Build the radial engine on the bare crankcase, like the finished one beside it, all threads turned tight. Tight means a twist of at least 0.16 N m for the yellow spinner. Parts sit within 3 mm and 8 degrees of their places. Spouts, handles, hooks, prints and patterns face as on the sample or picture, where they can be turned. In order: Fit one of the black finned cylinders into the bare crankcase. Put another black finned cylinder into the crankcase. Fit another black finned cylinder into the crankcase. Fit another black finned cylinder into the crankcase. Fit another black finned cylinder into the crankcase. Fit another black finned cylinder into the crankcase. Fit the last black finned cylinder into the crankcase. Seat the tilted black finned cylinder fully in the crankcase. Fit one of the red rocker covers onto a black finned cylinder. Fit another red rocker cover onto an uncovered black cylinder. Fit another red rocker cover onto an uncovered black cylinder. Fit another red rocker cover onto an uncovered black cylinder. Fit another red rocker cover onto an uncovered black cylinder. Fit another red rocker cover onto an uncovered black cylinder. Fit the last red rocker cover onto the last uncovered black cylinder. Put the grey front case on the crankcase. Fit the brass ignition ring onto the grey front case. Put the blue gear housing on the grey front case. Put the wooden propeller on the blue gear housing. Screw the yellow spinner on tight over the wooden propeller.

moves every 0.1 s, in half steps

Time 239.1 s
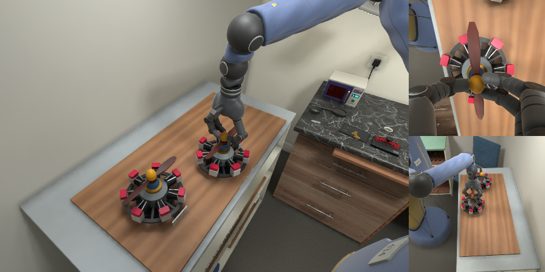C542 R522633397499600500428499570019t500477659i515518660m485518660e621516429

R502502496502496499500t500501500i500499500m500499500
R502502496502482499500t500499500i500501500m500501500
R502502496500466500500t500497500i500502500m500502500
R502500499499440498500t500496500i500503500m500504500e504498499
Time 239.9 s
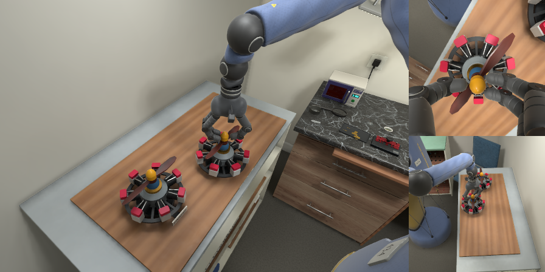C542 R522633397500600500400500497031t500472659i515525660m485525660e621514428

R500498500500404500500i500501500
R499498498500406500500e503492498
R500498497500406500500
R500496497500406500500e501490494
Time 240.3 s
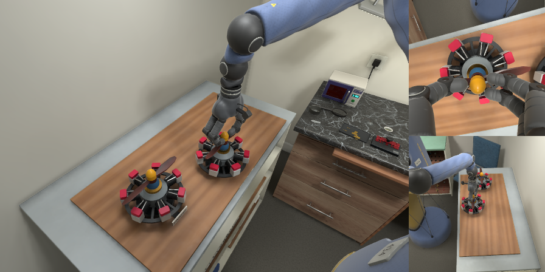C542 R522634397499600500427499432031t500472659i515526660m485525660e620511426

R500496497500404500500
R498496497500406500500e499490496
R498496497500406500500
R499496498500406500500e499490496
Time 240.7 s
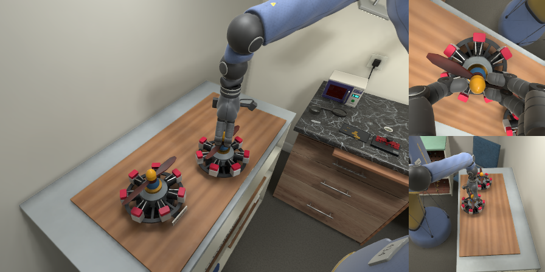C542 R522633397500600500490500401031t500472659i515526660m485525660e620508425

R500498497500406500500
R500498497500406500500e499490496
R499498496500406500500
R499496496501406502500e499490493
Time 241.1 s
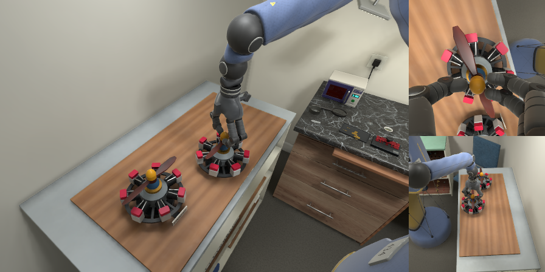C542 R522633397500600500557500418031t500472659i515526660m485525660e619506424

R500496497501406502500
R500496497500404500500e498490494
R499498496500404500500
R498498497500406500500e497490492
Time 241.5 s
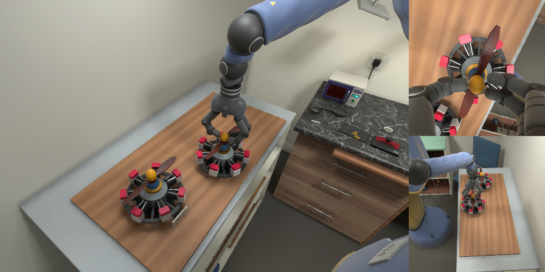C542 R522633397500600500595500467031t500472659i515526660m485525660e618503422

R500496497500406500500
R499494496500406500500
R500496497500406500500e497488492
R500498497500406500500
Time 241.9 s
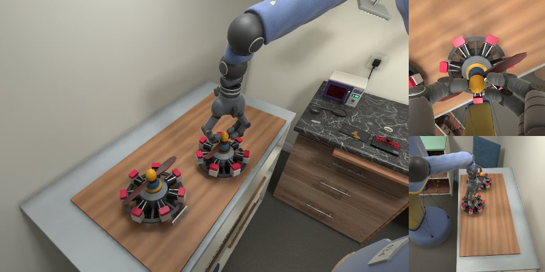C542 R522633397500600500589500545031t500472659i515526660m485525660e618499420

R499496496500404500500e498488494
R502498496500404500500
R502498496500406500500e499488493
R500498497500406500500
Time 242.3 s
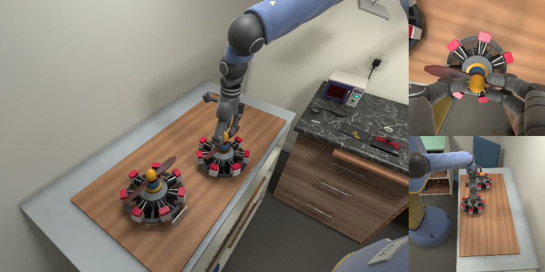C542 R522633397500600500537500593031t500472659i515526660m485525660e617496418

R500496497500406500500e498486491
R500496497500412500500
R500496497500430500500e509522515
R500498497500452500500
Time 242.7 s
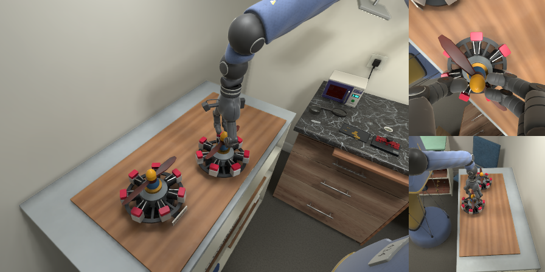C542 R522633397500600500475500597031t500472659i515526660m485525660e617495417

R502498499500476500500
hold
hold
hold
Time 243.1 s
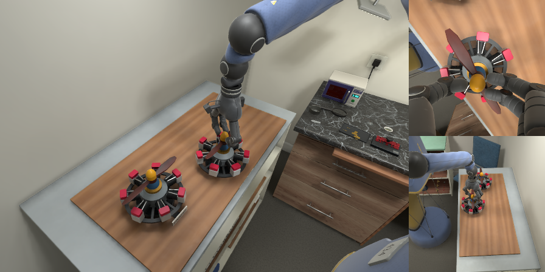C542 R522633397500600500464500593031t500472659i515526660m485525660e617496418

Rt500505500i500495500m500495500
hold
Rt500505500m500495500
Rt500499500i500495500m500495500
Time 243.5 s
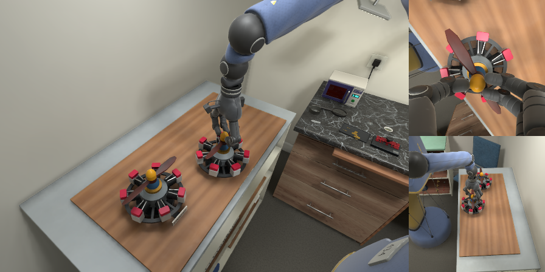C542 R522633397500600500465500594023t500476659i515522660m485521660e617496418

Ri500495500m500495500
R499498498500504500500i500499500m500495500e505516509
R499498496500516500500i500501500m500499500e509532521
R499498496500534500500t500502499i500499499e511544527
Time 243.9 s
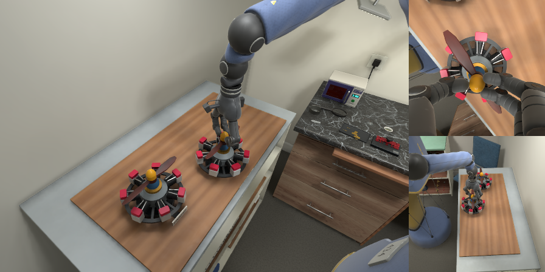C542 R522633397500600500470500595022t500475659i515520660m485518661e618499420

R499498496500560500500t500505498i500497499m500498498
R499500496502584499500t500506497i500495498m500496497
R498498497503592500500t500505498m500496498
R498498497501594502500m500495498e505518509
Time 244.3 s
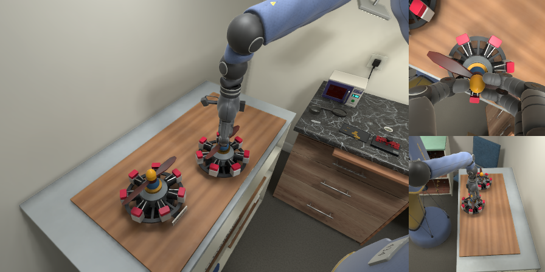C542 R522633397500600500525500597019t500477658i515519660m485518660e619505423

R499498498500596500500
R499498498500596500500
R499498498500594500500e506516508
R499498498500594500500
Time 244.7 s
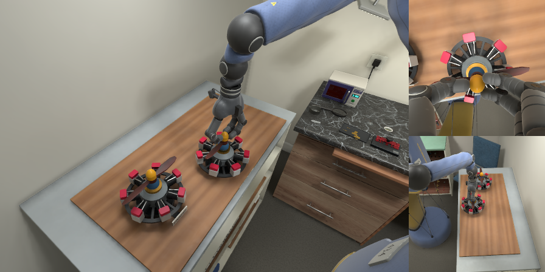C542 R522633397499600500583500556019t500477658i515519660m485518660e619508424

R499498498500594500500
R499498498500594500500e506514508
R499498498501594502500
R500498500503592500500e504510505
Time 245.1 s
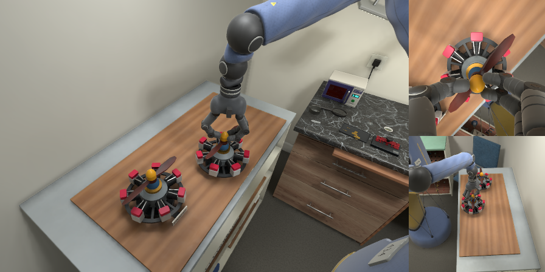C542 R522633397499600500599501489019t500477658i515519660m485518660e620510426

R500498500500592500500e502498499
R500498500500594500500
R500498500500594500500e505510506
R501498502500594500500
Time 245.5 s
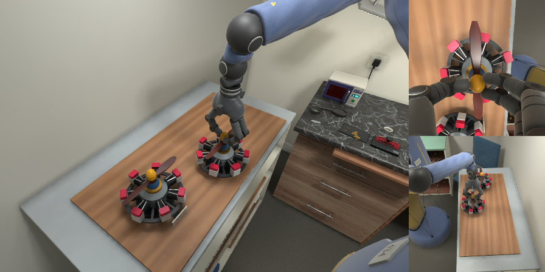C542 R522633397500600500568500427019t500477658i515519660m485518660e620511426

R501498502500594500500e505516506
R502498499500596500500
R502498499503596500500e506516508
R502498499502596499500
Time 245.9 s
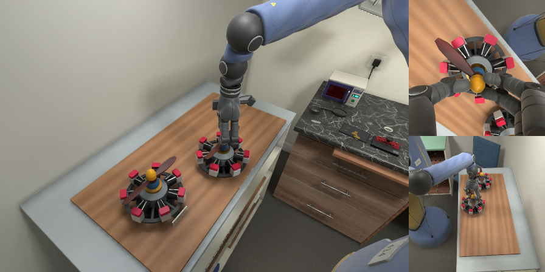C542 R522633397499600500504500400019t500477658i515519660m485518660e621513427

R502498499500594500500e505514506
R503498498500594500500
R503498498500594500500e504514505
R503500498500594500500
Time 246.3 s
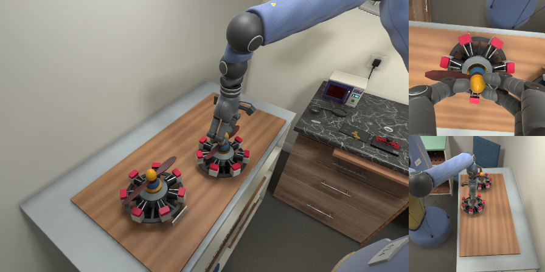C542 R522633397500600500437499422019t500477658i515519660m485518660e621516428

R503498498503596500500e505514506
R503498498502594499500
R502500496500594500500t500503499i500494497e505514506
R502500496500594500500
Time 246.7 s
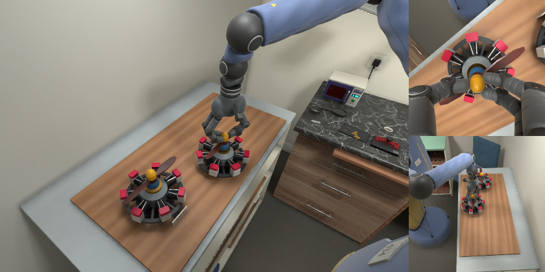C542 R522633397499600500402499483019t500477658i515519660m485518660e621518429

R502498496500594500500i500495498e504514505
R502498496500596500500
R502498496500590500500e501506502
R502498496500572500500e501478492
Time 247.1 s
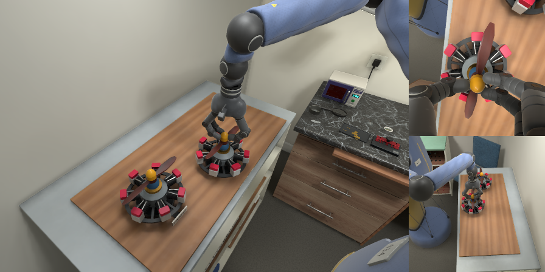C542 R522633397499600500414500550019t500477658i515519660m485518660e621520430

R502498496500550500500e499460483
R502498496500526500500
R502498496500508500500
hold
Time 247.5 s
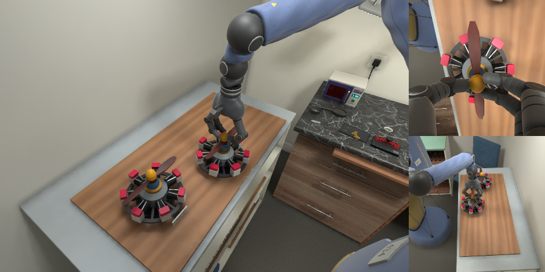C542 R522633397500600500428500569019t500477658i515519660m485518660e621514428

hold
Rt500502499i500496498m500496498
R500498497500494500500t500501500i500499500m500499500
R500498497500482500500t500499500i500501500m500501500e502498499
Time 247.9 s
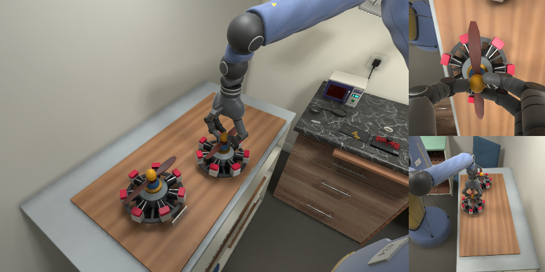C542 R522633397499600500426500567020t500477658i515519660m485518660e621514428

R502498496500464500500t500498500i500503500m500503500
R500498497500438500500t500496500i500504500m500504500
R500498497500416500500t500495500i500505500m500506500e500492497
R500498497500408500500t500497500m500506500
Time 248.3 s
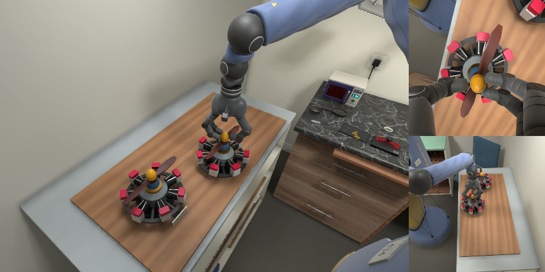C542 R523633397500600500403500523028t500473658i515524660m485523661e621512427

R499496498500406500500t500499500e501490494
R499498498500404500500m500502500
R499496498500404500500e501490494
R500498497500406500500
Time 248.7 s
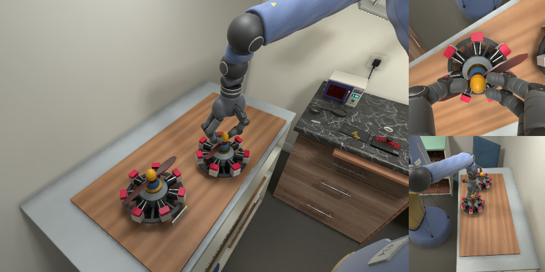C542 R522633398500600500412500453031t500472658i515526660m485526661e620510425

R500496497501406502500e502492496
R499496498500406500500
R499496498500406500500e498488494
R499500498500406500500
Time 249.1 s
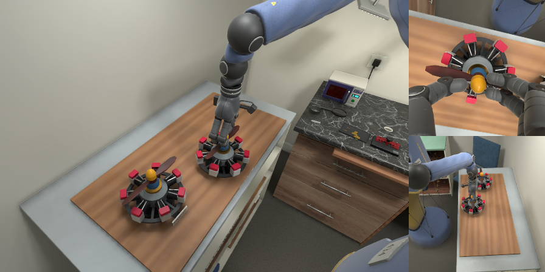C542 R522633398499600500463499407031t500472658i515526660m485526661e620507424

R499498496500406500500
R500496497502406499500e498488494
R499496498500406500500
R498496497500406500500e499488493
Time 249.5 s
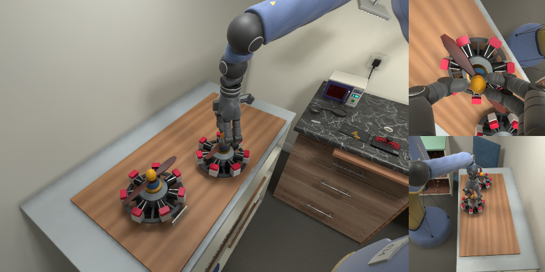C542 R522633398500600500534500406031t500472658i515526660m485526661e619504423

R499498496500406500500
R499496496500406500500e498488494
R499496496500404500500
R499496496501404502500e499488493
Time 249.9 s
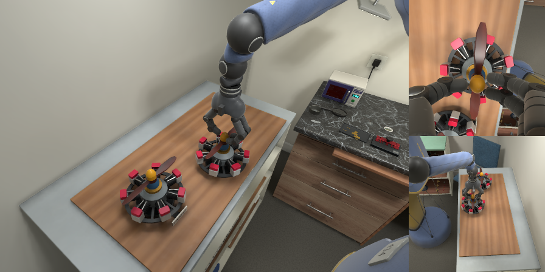C542 R522633397500600500583500444031t500472658i515526660m485526661e618501421

R500498497500406500500
R500498497500406500500e499488493
R499498496500406500500
R499496496500406500500
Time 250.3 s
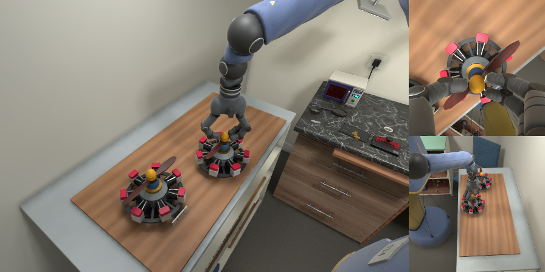C542 R522633397500600500598500521031t500472658i515526660m485526661e617497419

R500496497500406500500e499488493
R500498497500406500500
R501496494500404500500e497488492
R502496496500406500500
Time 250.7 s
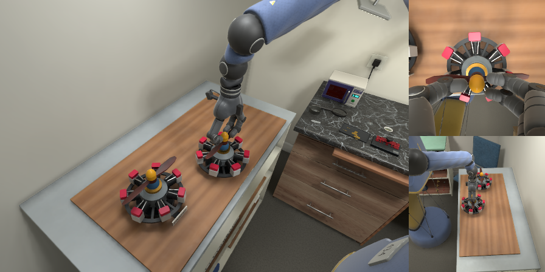C542 R522633397500600500560500580031t500472658i515526660m485526661e616494417

R500496497500406500500e498488491
R500498497500406500500
R500498497500406500500e497486490
R500496497500410500500e499494496
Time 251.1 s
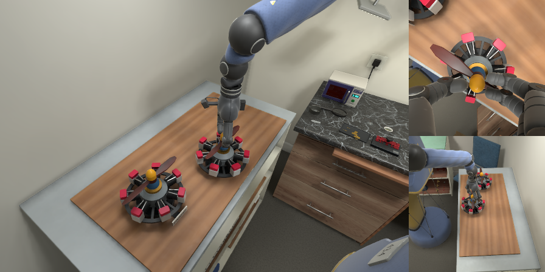C542 R522633397499600500494500600031t500472658i515526660m485526661e615491414

R500496497500430500500e509524518
R500498497500452500500e515544532
R502500499500476500500
hold
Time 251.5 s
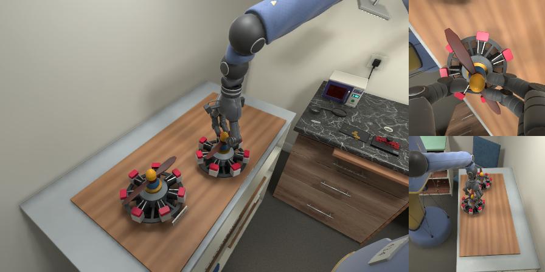C542 R523633397499600500464500593031t500472658i515526660m485526661e617495417

hold
hold
hold
Rt500506501i500495500m500494500e506518511
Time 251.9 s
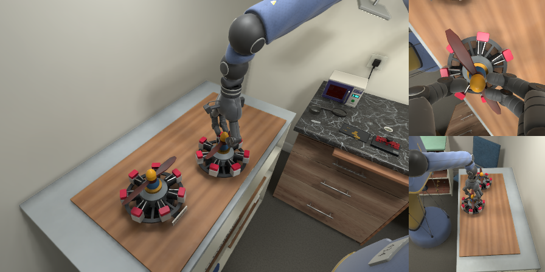C542 R522633397499600500464500593031t500472658i515526660m485526661e617495417

Re508528517
Rt500505500i500495499e508528517
Rt500498500i500494500m500494500e507526515
Ri500495500m500494500
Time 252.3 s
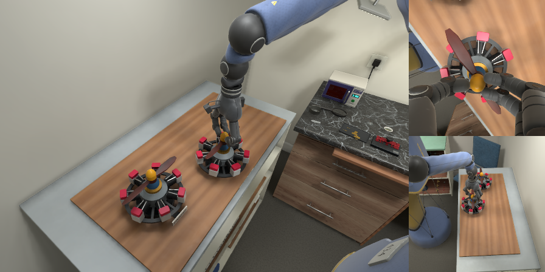C542 R523633397499600500464500593021t500477659i515521660m485520661e618500420

R498496497500504500500i500500499
R499498496500516500500t500500499i500499499m500499499
R501498494500534500500t500503499i500498499m500498499
R499498496500560500500t500505498i500496499m500497497
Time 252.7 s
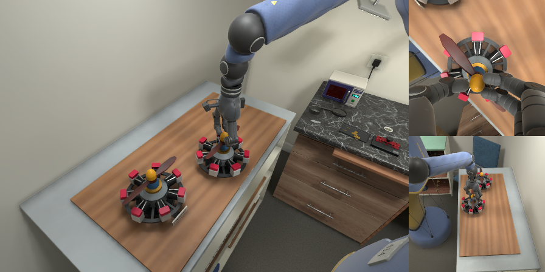C542 R522633397499600500483500598020t500476658i515519660m485518661e619501421

R499498496502582499500t500506498i500495498m500495497e500516510
R499498496502594499500t500504498
R499498496500594500500e505516509
R498498497501594502500
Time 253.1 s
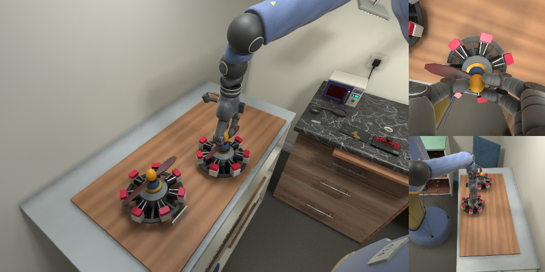C542 R522633397500600500549500587019t500477658i515518660m485518660e619504422

R498498497501594502500
R499498498500596500500e505518509
R499498498500596500500
R498498497500594500500e503514508
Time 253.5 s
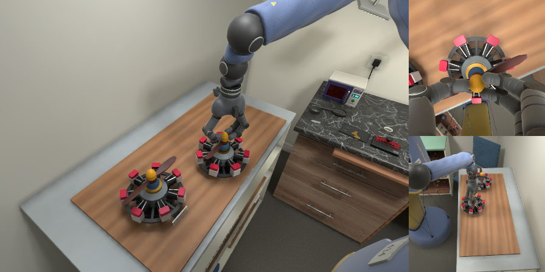C542 R522633397499600500594501533019t500477658i515518660m485518660e619507424

R499498498500594500500
R499498498500596500500
R499498498500594500500e503516508
R500498500500594500500
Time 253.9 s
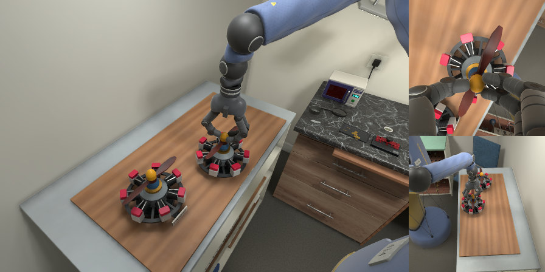C542 R522633397499600500593500463019t500477658i515518660m485518660e620510426

R500498500502594499500e504508505
R500498500502592499500e502498499
R500498500500592500500
R500498500501594502500e506510505
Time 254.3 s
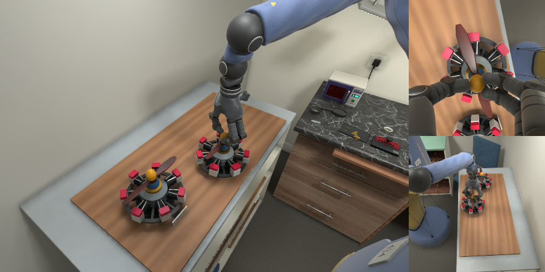C542 R522633397499600500547500412019t500477658i515518660m485518660e620511426

R501498502500594500500
R502498499500594500500
R502498499502596499500e506514508
R502498499502596499500
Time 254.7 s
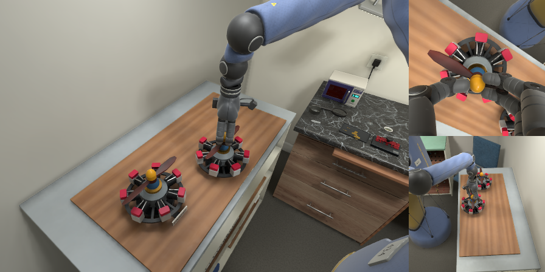C542 R522633397500600500477500403019t500477657i515518660m485518660e621513427

R502498499500594500500e505514506
R502498499500594500500
R502498499500594500500e505514506
R503498498500594500500
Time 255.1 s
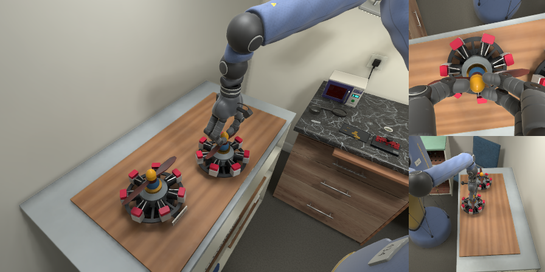C542 R522633397499600500419499441019t500477657i515519660m485518661e621515428

R503498498502596499500e505514506
R503498498502596499500
R502498496500594500500e505514506
R502498496500594500500
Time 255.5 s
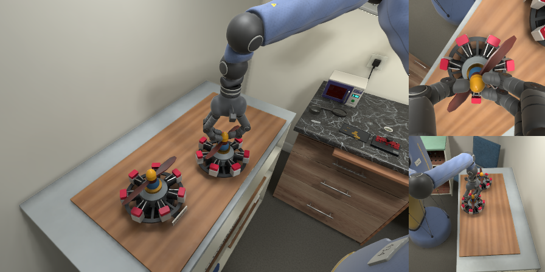C542 R522633397499600500400499500019t500477657i515518660m485518661e621517429

R502498496500596500500e504514505
R502498496500592500500e504506502
R502498496500572500500e503494498
R502498496500550500500
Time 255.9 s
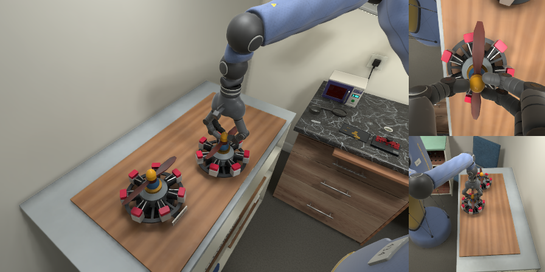C542 R522633397499600500423500563019t500477657i515518660m485518660e621517429

R502498496502526499500
hold
R502498496500500500500
hold
